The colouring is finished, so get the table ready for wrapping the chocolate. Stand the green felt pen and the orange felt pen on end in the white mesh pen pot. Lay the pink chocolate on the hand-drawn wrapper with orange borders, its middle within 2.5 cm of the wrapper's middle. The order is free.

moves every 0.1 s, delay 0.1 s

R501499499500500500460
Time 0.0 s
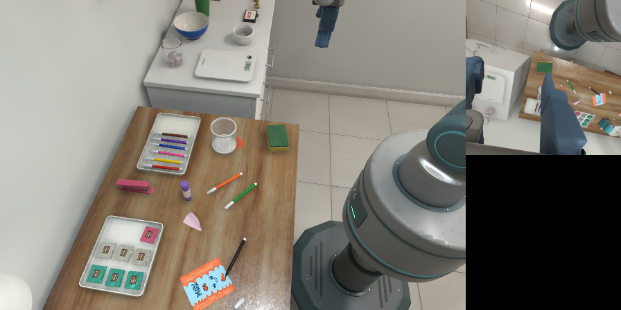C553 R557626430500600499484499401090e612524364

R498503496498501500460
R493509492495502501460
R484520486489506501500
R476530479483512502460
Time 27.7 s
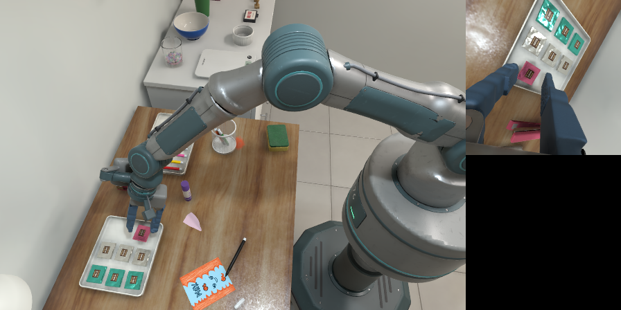C553 R432705340468590472406467500045e526586357

R495497500490512489500
R497497500494508493500
R499498500497504496500
hold
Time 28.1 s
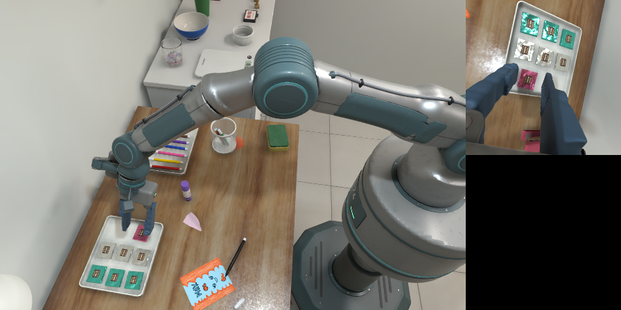C553 R429704340478590463404486523045e523593360

hold
R500498500500500501500
hold
R501504499
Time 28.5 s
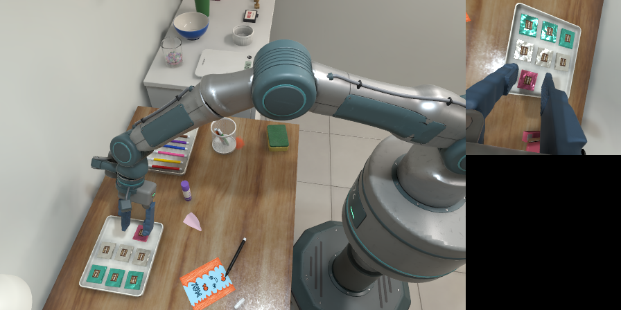C553 R429704340479590462404487524045e523594360

R502511497500498500500
R503517496
R503519498
R502516499500499501500
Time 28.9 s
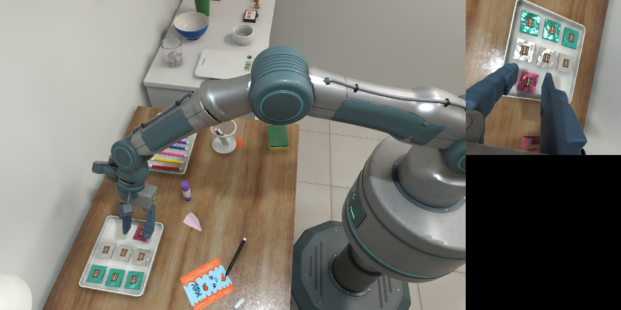C553 R429709339479590462403487522045e522598360

R501512500
R501507500
R501505501
R502503500
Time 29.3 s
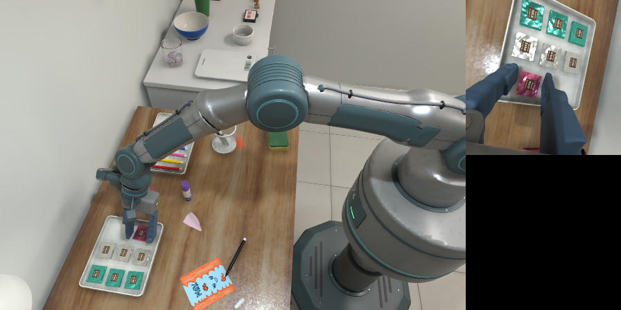C553 R429715338479590462403487522045e521602360

hold
R501502500500500500489
hold
hold
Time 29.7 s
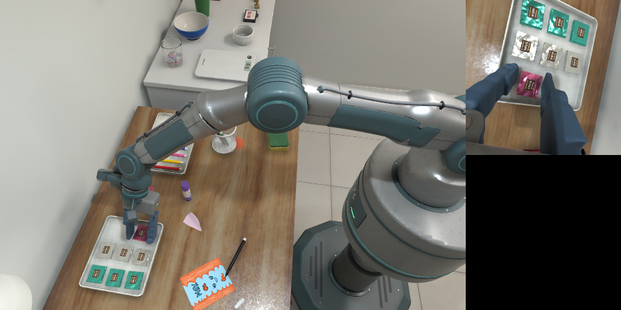C553 R429716338480590461403487522045e520603360

hold
hold
hold
hold
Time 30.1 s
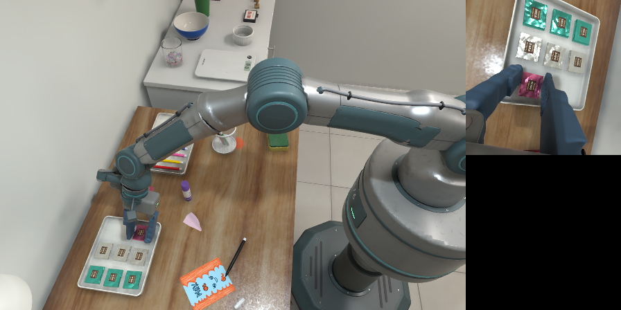C553 R429716338480590461403488522037e520603360

hold
R502492500
R505483497500499501500
R517474488501492501500
R530472479503484500500
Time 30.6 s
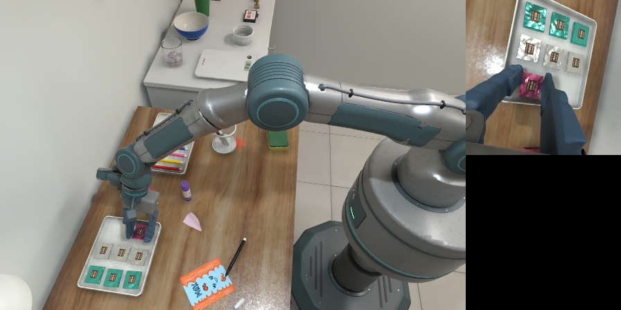C553 R430713338479590461403487521037e521600360

R539478472504475499500
R545486468504468499500
R547493466503464499500
R547495467502462500500
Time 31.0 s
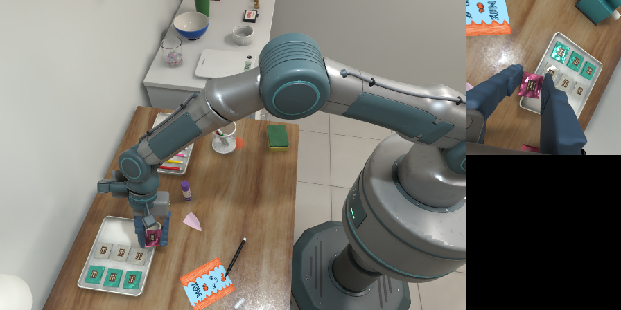C553 R445704327492592461402486487037e525587354

R546497468501462500500
R545498469500462499500
R546499469499462499500
R547501469498464498500
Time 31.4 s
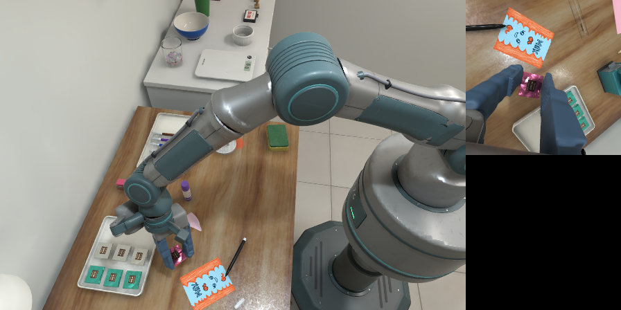C553 R464703313512593464423486437037e528582345

R542505472498470497500
R535508477498478496500
R522510486499487496500
R512509494500494496500
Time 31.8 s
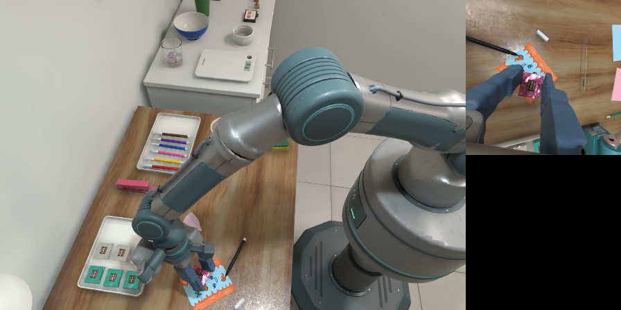C553 R482706301530591471457486411037e530582335

R505505499
hold
hold
hold
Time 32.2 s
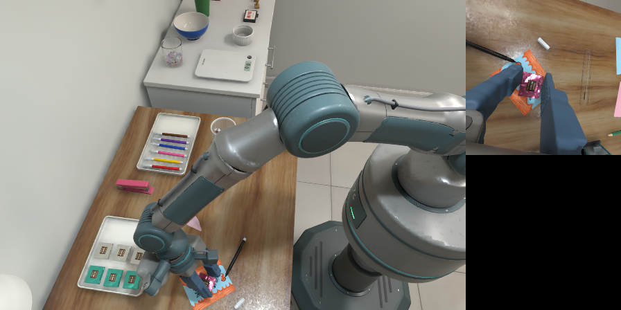C553 R485709300534590473462487408037e529585333

R501505500
R501511500
R501513501
R500512501
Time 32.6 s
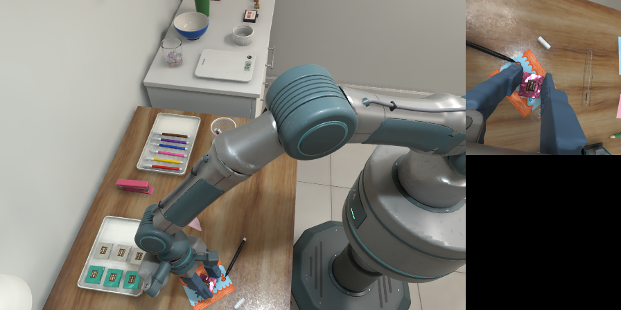C553 R485711300535590473462487408037e528587333

R501509501
R501505500
R502502501
hold
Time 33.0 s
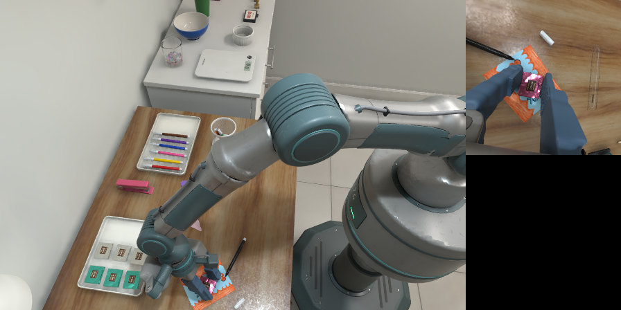C553 R484716300534590473462487409037e527590333

R501499501
hold
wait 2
R501498500499500500510
R501497500499500500505
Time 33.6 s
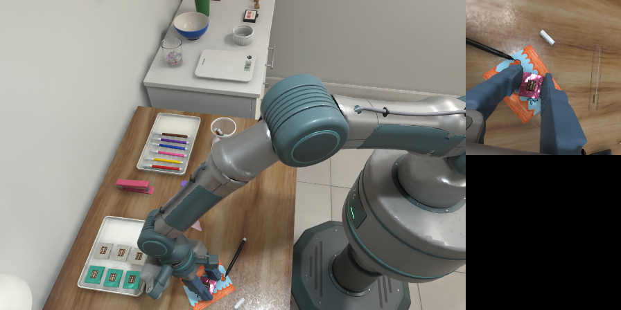C553 R485716300534590473462487409037e527590333

R501498501
R501497501500500500508
R501492500
R500484500500500500528
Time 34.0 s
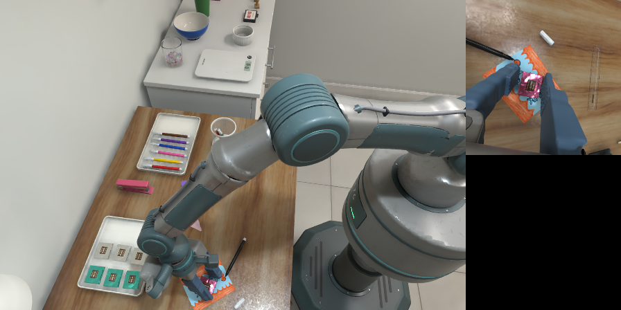C553 R484716300534590472462487409042e527590333

R501470500
R501457500
R501451500
R501454501
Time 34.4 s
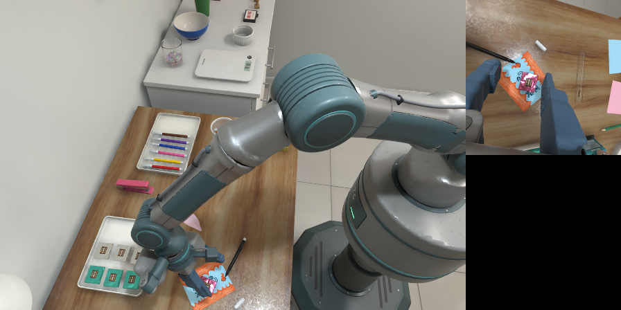C553 R484702299534590472462487409070e530582334

R501465501
R501477501
R501489500
hold
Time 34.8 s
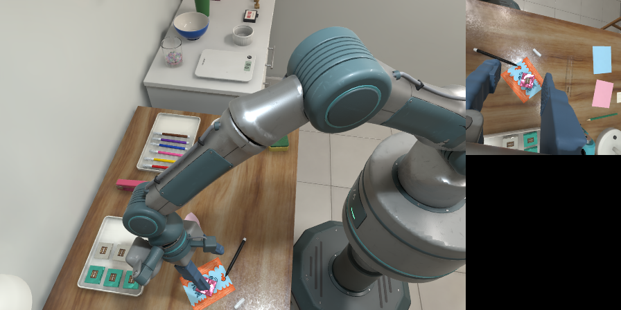C553 R484689299534590472462487409070e535573335

hold
R501498501
hold
hold
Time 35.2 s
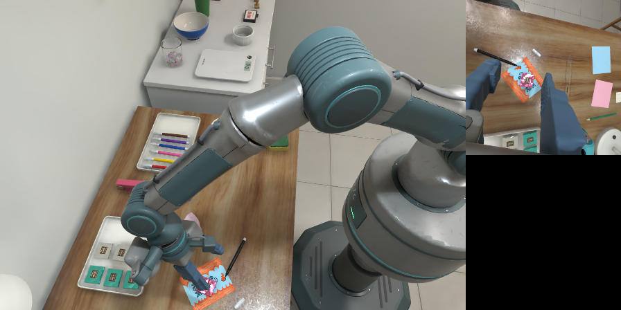C553 R484689299535590473462487409070e535573335

hold
hold
hold
hold
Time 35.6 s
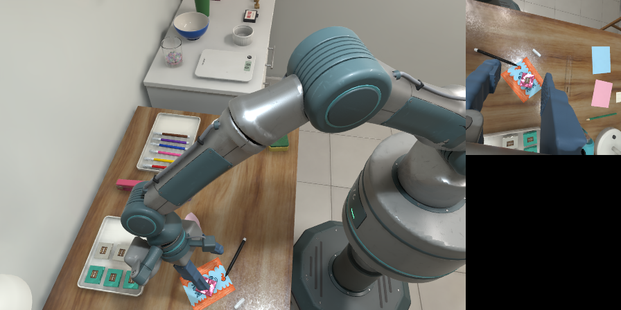C553 R484689299535590473462487409070e535573335

hold
hold
hold
hold
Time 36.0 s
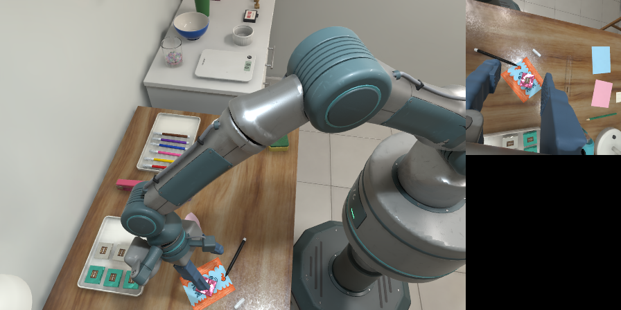C553 R484689299535590473462487409070e535573335

done
